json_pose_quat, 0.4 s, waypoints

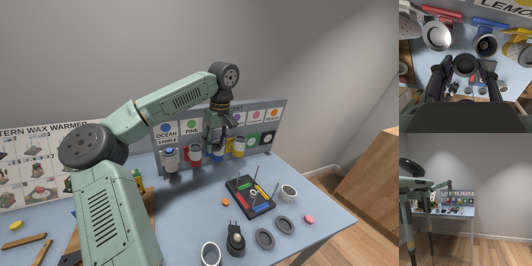R 621 -214 205, 5 1 -100, 18 -98 0, 54. Base. Camera 242 -28 500, 82 -27 -51, -31 -95 0
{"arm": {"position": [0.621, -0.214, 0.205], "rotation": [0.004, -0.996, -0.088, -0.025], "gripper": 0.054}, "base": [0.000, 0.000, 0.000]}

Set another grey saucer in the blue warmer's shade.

{"arm": {"position": [0.662, -0.254, 0.208], "rotation": [0.002, -1.000, -0.001, -0.028], "gripper": 0.052}}
